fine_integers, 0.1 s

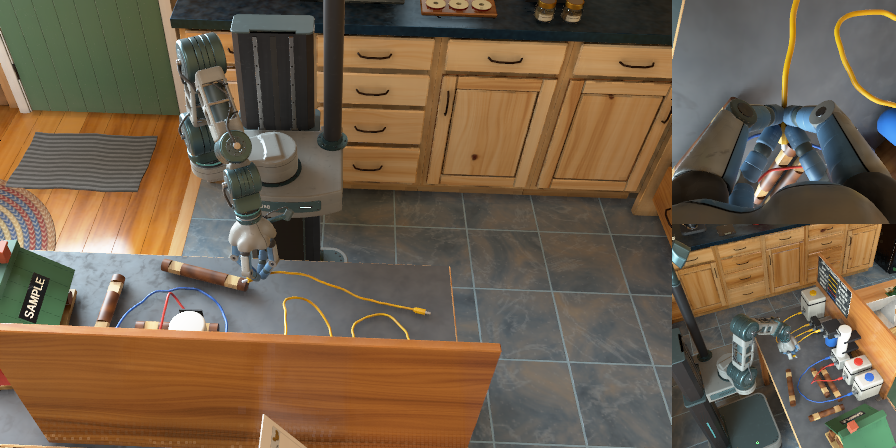R 419 -10 119, 21 9 -97, 94 -30 17, 7, tips 0 -11 158, 10 0 158, 0 15 154, -17 0 155. Base. Camera 1458 169 1401, -68 0 -73, -1 100 1
41873,-1026,11898,24719,18215,3446,706,0,-1126,15792,972,0,15793,0,1480,15438,-1668,0,15481,0,0,0

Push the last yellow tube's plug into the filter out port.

41567,-939,13223,22965,20113,3501,0,0,2022,13541,-3207,0,12069,0,-1864,12790,1880,0,12735,-6,0,-1
